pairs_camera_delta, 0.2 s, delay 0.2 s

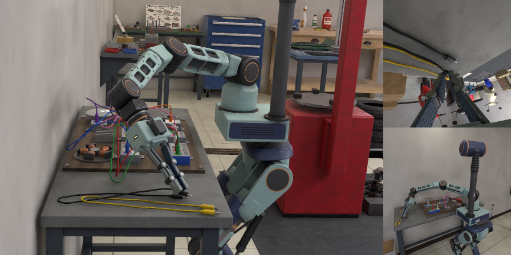R -34 143 1418, 51 82 -24, 61 -16 78, 11. Base. Camera 548, 5 -97 -25

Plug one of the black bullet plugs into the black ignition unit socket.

position x=+15 y=-94 z=-7 rotation rx=+3.3 ry=-4.6 rz=+8.4 grip=-11 | base forward=+0 left=+0 turn_left=+0.0
